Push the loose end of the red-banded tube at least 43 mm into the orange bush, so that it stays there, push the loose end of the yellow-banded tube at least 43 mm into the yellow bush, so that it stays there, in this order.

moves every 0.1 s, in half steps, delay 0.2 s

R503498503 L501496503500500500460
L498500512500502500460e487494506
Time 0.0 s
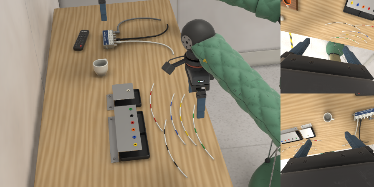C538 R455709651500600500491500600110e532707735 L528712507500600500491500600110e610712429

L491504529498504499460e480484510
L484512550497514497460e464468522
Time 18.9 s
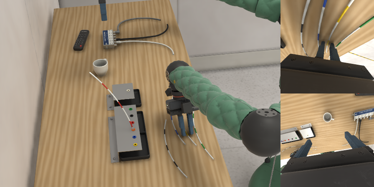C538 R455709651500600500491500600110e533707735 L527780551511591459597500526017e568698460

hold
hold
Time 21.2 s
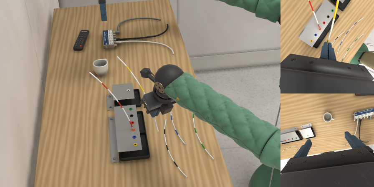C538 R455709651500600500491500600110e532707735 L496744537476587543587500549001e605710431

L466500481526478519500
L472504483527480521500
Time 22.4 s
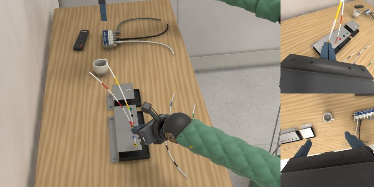C538 R455710651500600500491500600110e532707735 L482752528440553560571500571001e620724424

hold
hold
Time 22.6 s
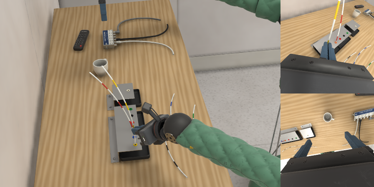C538 R455709650500600500491500600110e532707735 L482752528440553560571500571001e620725424

L503496505
L502494507
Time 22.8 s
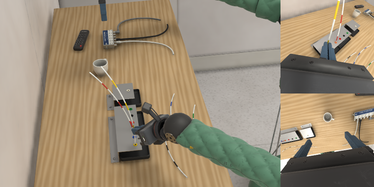C538 R455709650500600500491500600110e532707735 L482752528440553560571500571001e620725424

hold
hold
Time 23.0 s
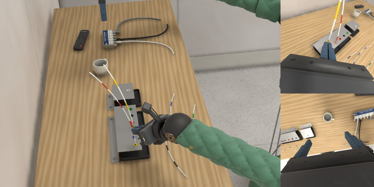C538 R455709651500600500491500600110e532707735 L482752528440553560571500571001e620724424

hold
hold
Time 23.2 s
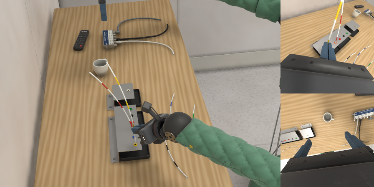C538 R455709651500600500491500600110e532707735 L482752528440553560571500571001e620724424

L501500503
L503504505
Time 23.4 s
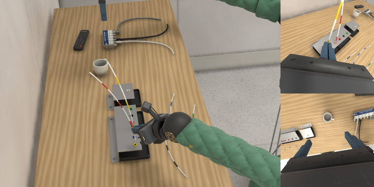C538 R455709651500600500491500600110e532707735 L482752528440553560571500570001e620724424

L503506505
L501506503
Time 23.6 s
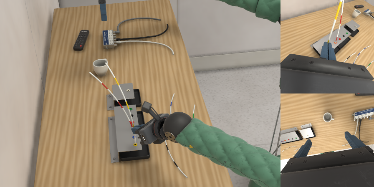C538 R455709651500600500491500600110e532707735 L482752528440553560571500570001e620724424

L501508503
L501508503
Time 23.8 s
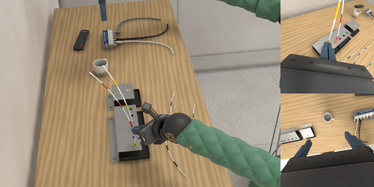C538 R455709651500600500491500600110e532707735 L482753529440553560571500571001e619725424

hold
hold
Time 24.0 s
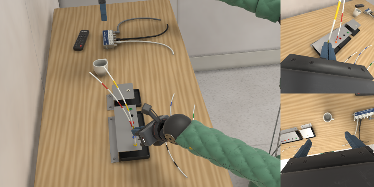C538 R455709651500600500491500600110e532707735 L482754528440553560571500570001e619725424

hold
hold
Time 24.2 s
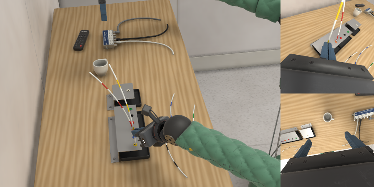C538 R455709651500600500491500600110e532707735 L482755529440553560571500570001e619725424

L503508503
L503518503
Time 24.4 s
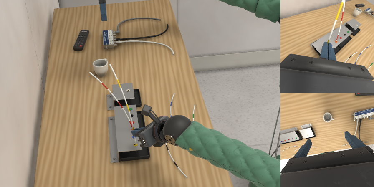C538 R455709651500600500491500600110e532707735 L482755529440553560571500570001e619725424

L501528503
L502530501
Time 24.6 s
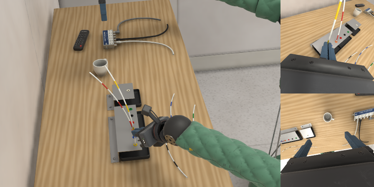C538 R455709651500600500491500600110e532707735 L482756529440553560571500570001e619726424

L502530501
L503526503
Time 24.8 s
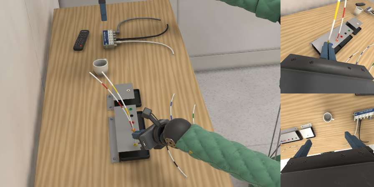C538 R455709651500600500491500600110e532707735 L482759529440553560571500570001e619727424

L501516503
L501508503
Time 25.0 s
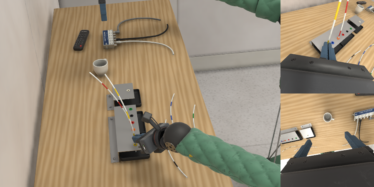C538 R455709651500600500491500600110e532707735 L482763528440553560571500570001e619728424

hold
hold
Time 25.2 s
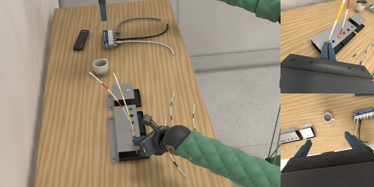C538 R455709651500600500491500600110e532707735 L482765529440553560571500570001e619728424

hold
hold
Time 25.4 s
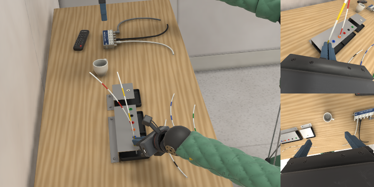C538 R455709651500600500491500600110e532707735 L482765529440552560571500571001e619729424

hold
hold
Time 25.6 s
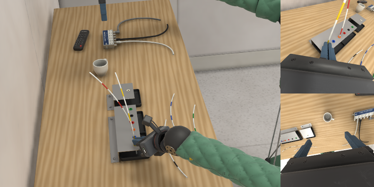C538 R455709651500600500491500600110e532707735 L482765529440552560571500571001e619729424

hold
hold
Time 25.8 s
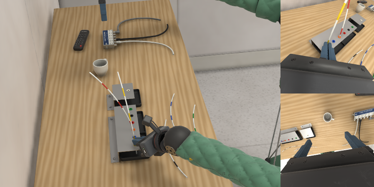C538 R455709651500600500491500600110e532707735 L482765529440552560571500571001e619729424

L503502503498500499519
hold
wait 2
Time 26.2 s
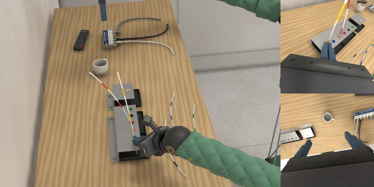C538 R455709651500600500491500600110e532707735 L482765529440552560571500571006e619729424

L504492499
L511486493
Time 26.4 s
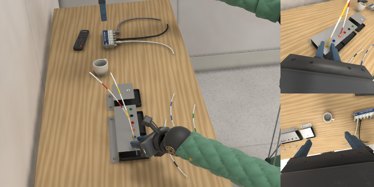C538 R455710651500600500491500600110e532707735 L482766529440553560571500571020e619729424

L521476481e516494495
L535460469e532490491
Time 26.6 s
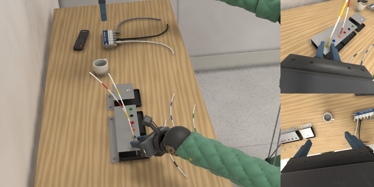C538 R455709651500600500491500600110e532707735 L482765528440553560571500571020e619729424

L542446461
L544440462
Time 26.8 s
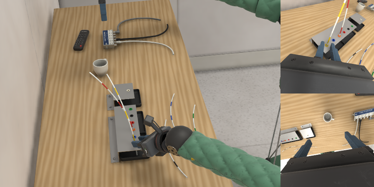C538 R455709651500600500491500600110e532707735 L484764527440553560571500571020e622728423

L541434465500500500525
L536434467
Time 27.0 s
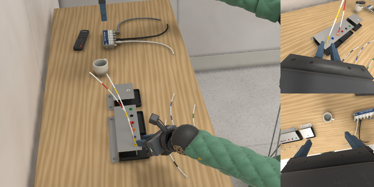C538 R455710651500600500491500600110e532707735 L488759522440553560571500571020e628727422

L530438472
L521450481
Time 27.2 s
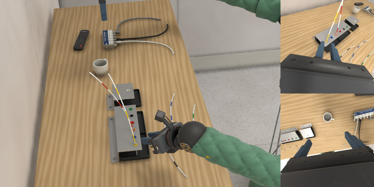C538 R455709651500600500491500600110e533707735 L492752519440553560571500571020e634726420

L514468490
L507486498
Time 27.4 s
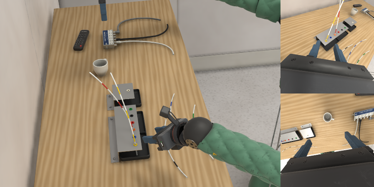C538 R455709651500600500491500600110e532707735 L495746515440553560571500571045e638726419

hold
hold
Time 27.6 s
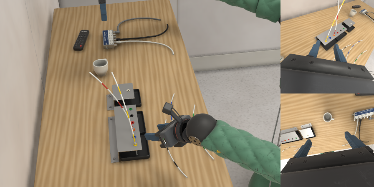C538 R455709651500600500491500600110e532707735 L497742514440553560571500571045e639726419

hold
hold
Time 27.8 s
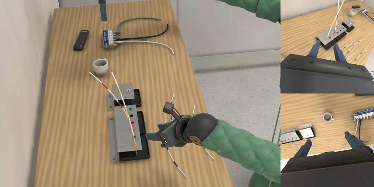C538 R455709650500600500491500600110e532707735 L497742514440553560571500571045e640726419

hold
L501496503
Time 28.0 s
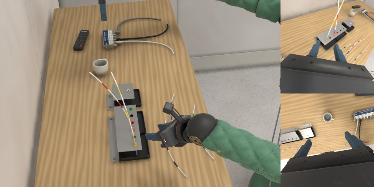C538 R455709650500600500491500600110e532707735 L497742514440553560571500571045e640726419

hold
hold
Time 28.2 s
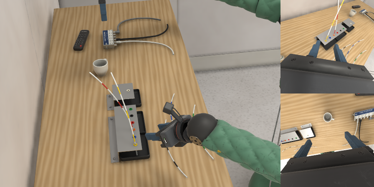C538 R455709650500600500491500600110e532707735 L497742514440553560571500571045e640726419

hold
hold
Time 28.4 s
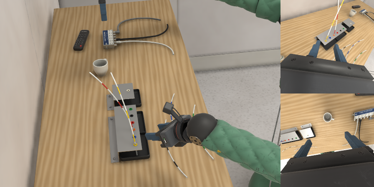C538 R455709651500600500491500600110e532707735 L497742514440553560571500571045e640726419

done
